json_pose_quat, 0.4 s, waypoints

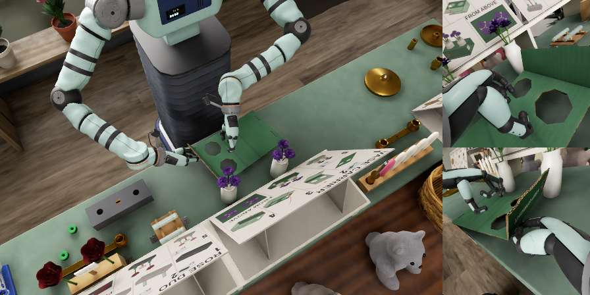R 410 -187 876, -42 73 -54, 91 37 -20, 0, tips 28 65 80, 24 93 102, 4 34 53. L 473 -81 907, 13 -34 -93, -97 16 -20, 25, tips 13 -13 90, 13 -65 92, 5 -37 62. Base. Camera 969 -357 1962, -42 22 -88, 50 87 -2
{"right": {"position": [0.410, -0.187, 0.876], "rotation": [0.440, -0.528, -0.701, -0.191], "gripper": 0.000, "thumb": [0.028, 0.065, 0.080], "index": [0.024, 0.093, 0.102], "middle": [0.004, 0.034, 0.053]}, "left": {"position": [0.473, -0.081, 0.907], "rotation": [0.059, 0.625, -0.758, 0.178], "gripper": 0.025, "thumb": [0.013, -0.013, 0.090], "index": [0.013, -0.065, 0.092], "middle": [0.005, -0.037, 0.062]}, "base": [0.000, 0.000, 0.000]}

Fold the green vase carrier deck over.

{"left": {"position": [0.453, -0.048, 0.908], "rotation": [-0.078, 0.490, -0.857, 0.141]}}
